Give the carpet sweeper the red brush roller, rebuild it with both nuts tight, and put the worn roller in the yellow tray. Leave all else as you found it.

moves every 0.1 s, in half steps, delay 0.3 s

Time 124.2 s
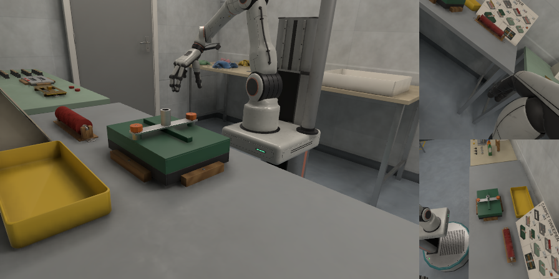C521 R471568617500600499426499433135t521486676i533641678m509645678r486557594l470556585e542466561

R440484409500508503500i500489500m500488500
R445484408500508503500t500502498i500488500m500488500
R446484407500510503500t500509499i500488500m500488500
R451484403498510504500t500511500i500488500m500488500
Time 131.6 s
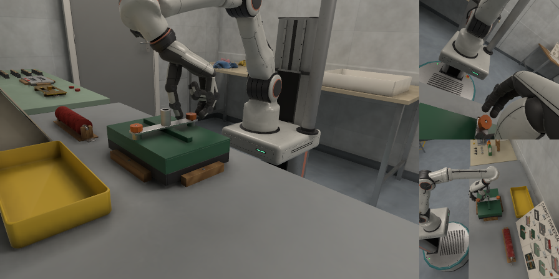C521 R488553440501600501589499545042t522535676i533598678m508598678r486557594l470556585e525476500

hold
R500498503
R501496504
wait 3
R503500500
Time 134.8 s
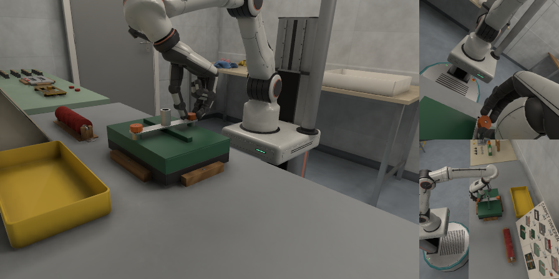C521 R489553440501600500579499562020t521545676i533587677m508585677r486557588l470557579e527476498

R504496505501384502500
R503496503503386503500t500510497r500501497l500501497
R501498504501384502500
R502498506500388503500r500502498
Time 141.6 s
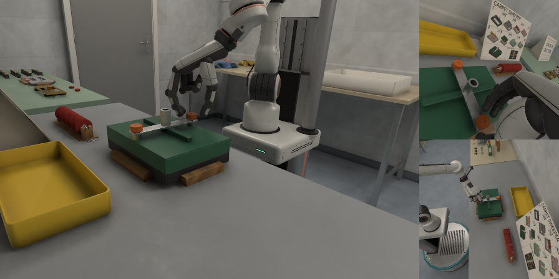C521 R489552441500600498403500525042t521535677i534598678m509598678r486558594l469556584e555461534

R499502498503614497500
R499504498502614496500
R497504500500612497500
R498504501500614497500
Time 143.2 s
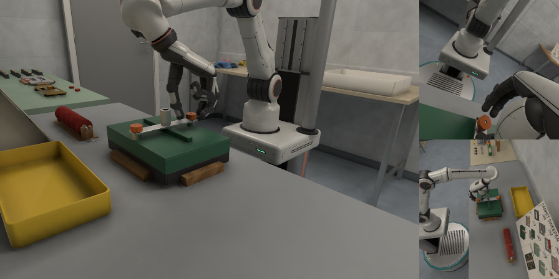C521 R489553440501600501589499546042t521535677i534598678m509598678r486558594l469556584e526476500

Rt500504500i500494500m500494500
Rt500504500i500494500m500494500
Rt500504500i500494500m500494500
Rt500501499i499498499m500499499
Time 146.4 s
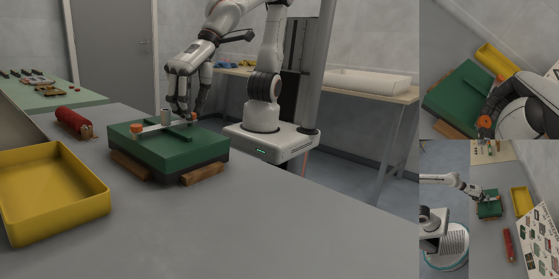C521 R489553441500600501435500424020t521545676i534587678m508586678r486561579l469560572e566463550

R500500503499460498500
R500498503499456498500
R501498502499452498500i498492498
R500498500499448498500
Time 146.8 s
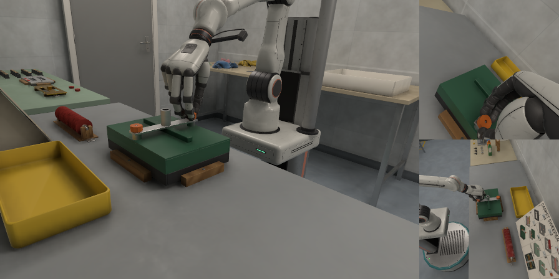C521 R489553441500600500458500409020t521545676i534587678m508586678r486561579l469560572e566462547

R500498500500446497500
R498498501500442497500
R500498500500432497500
R500500500500422497500
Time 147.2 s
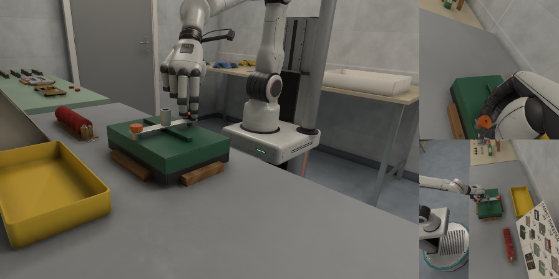C521 R489553441499600500493500400020t521545676i534587678m508586678r486561579l469560572e561462541

R500500500500416497500
R500498500503408497500
R500498500503414497500
R500500500503448497500
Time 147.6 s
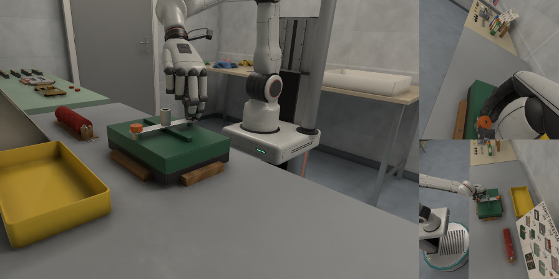C521 R489553440499600499551499414021t521544676i534586678m508586678r486561579l469560572e544463528

hold
hold
hold
R501498502502504499500t500505499i499497499m500498499
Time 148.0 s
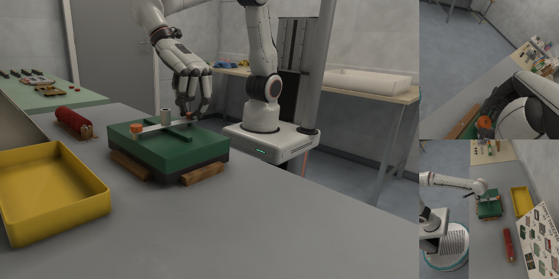C521 R489553440500600498586499448021t521544676i534586678m508586678r486561579l469560572e535466519

R501498502500506500500t500499500i500501500m500501500
R501498502500506500500
R500498503500512500500t500499500i500502500m500502500
R500498503500546500500t500499500i500502500m500502500
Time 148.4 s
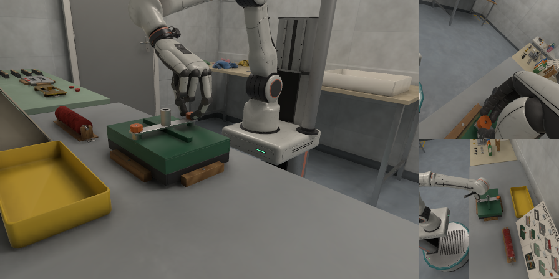C521 R489553440501600500585499448021t521544676i534586678m508586678r486561579l469560572e534466519

R501496504500580500500t500497500i500503500m500503500
R502496506498592501500t500491500i500510500m500510500r500497504l500500503
R501496504497586503500t500493500r500497509l501497507
R501496504497578503500t501497500i500506500r500499506l502495506
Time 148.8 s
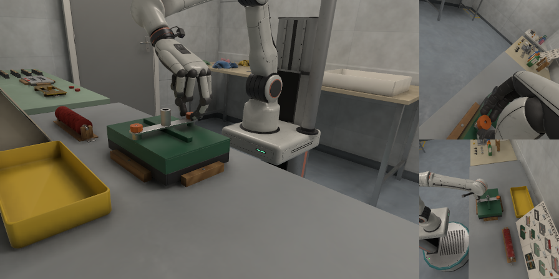C521 R488553440501600500575499434025t521542677i534589678m508588678r486561579l469560572e537465522

R503496503498568504500r500499504l501498506
R503496503498558504500m501501500r500500503l500501504
R501496502498554504500l500501504
R500496503498552504500r500500503
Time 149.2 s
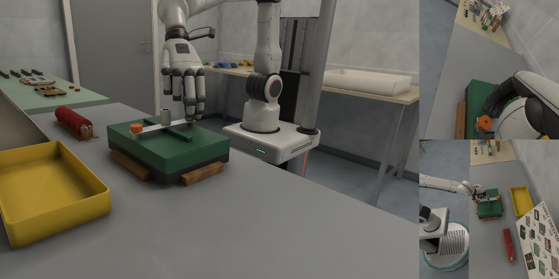C521 R489553441502600501520500402042t521534677i534598678m508598678r486558587l469556578e553461534

R503498503500550503500r500500503
R504498502500546503500r500500503l501499501
R503498500500542503500r500500503
R500498500500540503500
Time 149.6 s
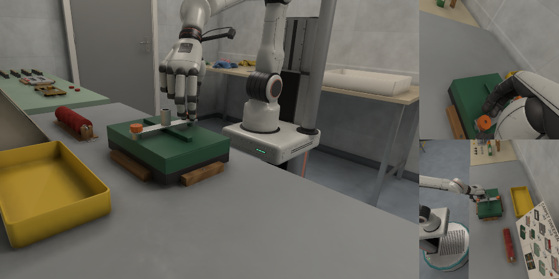C521 R489552441502600500472501404042t522535677i534599678m509599678r486557591l469556583e564462545

R500498500500540503500
R501498502500540503500
R501498502501542502500
R501500502501544502500
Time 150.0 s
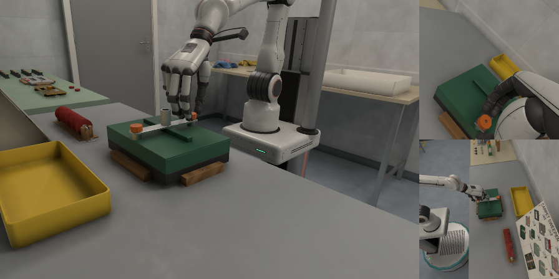C521 R489553441502600500443501418042t522535677i534599678m509599678r486557594l470555584e566463549

R502500499501544502500
R500500500501544502500
R500498500501544502500
R500498500503556500500
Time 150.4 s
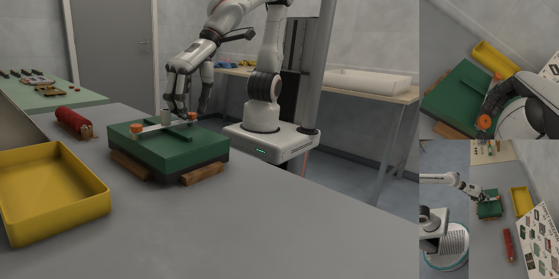C521 R489552441501600499422501438042t522535677i534599678m509599678r486557594l470555584e566463551

R500500500503572500500
R502500499503580500500
R502500499503590500500
R500500497503598500500
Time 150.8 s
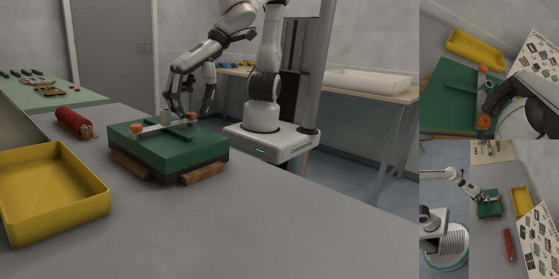C521 R489552441501600499404501471042t522535677i534599678m509599678r486557594l470555584e561462548

R500502497504606499500
R500502497503608497500
R500504497503608497500
R499502498503612497500
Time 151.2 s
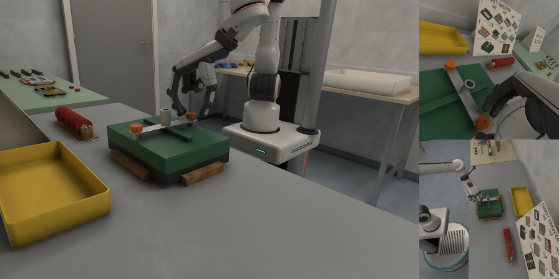C521 R490552441500600498407500537042t522535677i534599678m509599678r486557594l470555584e554462530

R499502498502614496500
R497504500502614496500
R497504500502614496500
R498504501500614497500
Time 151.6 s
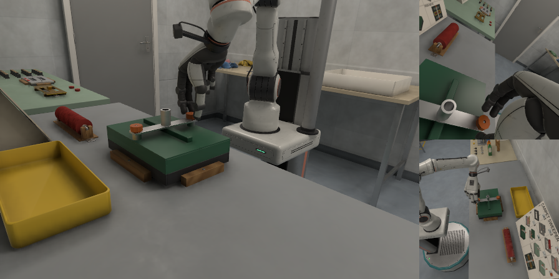C521 R490552440499600499466501594042t522535677i534599678m509599678r486557594l470555584e544468506

R498502501497604497500
R497500503497594497500
R498498504497580497500
R500498503497548497500
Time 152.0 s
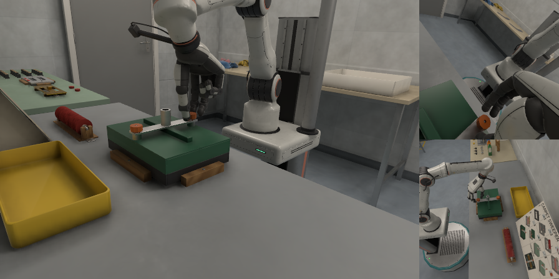C521 R490553440499600501558500581042t522535677i534599678m509599678r486557594l470555584e529476496

R501496502497516500500
R501496502497502500500
hold
Rt500503500i500496500m500497500
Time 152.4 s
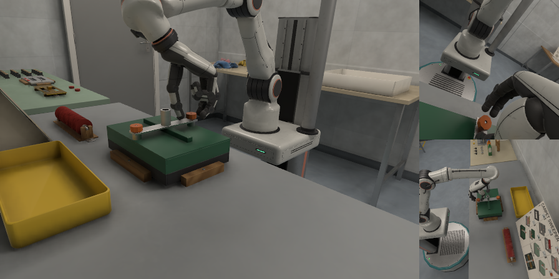C521 R489553440501600501589499546042t522535677i534599678m509599678r486557594l470555584e526476499

Rt500505500i500493500m500495500
Rm500495500
Rt500504500i500493500m500494500
Rt500504500i500493500m500495500
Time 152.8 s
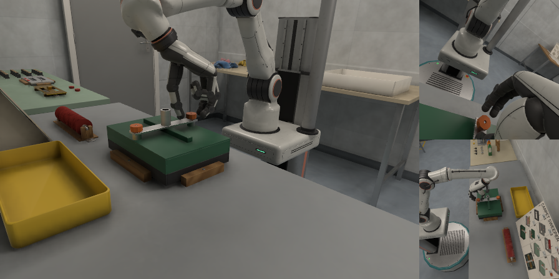C521 R489553440501600500589499546041t522536677i534598678m509598678r486557594l470555584e526475500

Rt500504500i500493500m500494500
Rt499504500i500498499m500494500
Rt499499500m500494500
Rm500494500
